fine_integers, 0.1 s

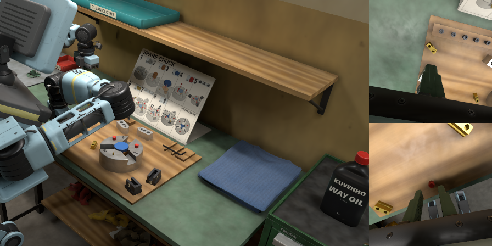R 330 56 63, 0 -1 -100, 1 -100 1, 30. L 538 256 159, 0 0 -100, 21 -98 0, 0. Base. Camera -164 -1168 893, 58 64 -50, 78 -62 11
32975,5643,6258,31357,130,50,2988,53794,25594,15910,31240,3258,24,0,0,0,0

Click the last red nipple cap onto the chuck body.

33142,5373,3458,31360,141,45,2988,53828,25585,15885,31239,3263,16,4,1,-16,0
